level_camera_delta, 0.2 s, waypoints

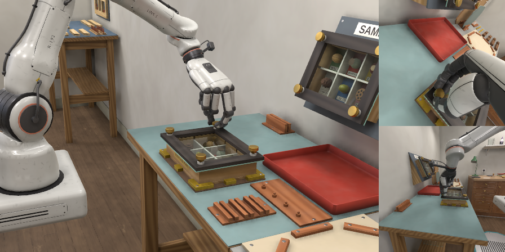R 86 463 1367, 0 100 0, 68 0 -73, 16, tips 20 49 176, 34 87 178, 9 87 177, -14 57 86, -30 57 77. Base. Camera 555, 0 33 94, 100 -1 0

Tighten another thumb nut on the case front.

R502500500499551501485t504520493i498489497m499491496r500501496l500501497 B500500500
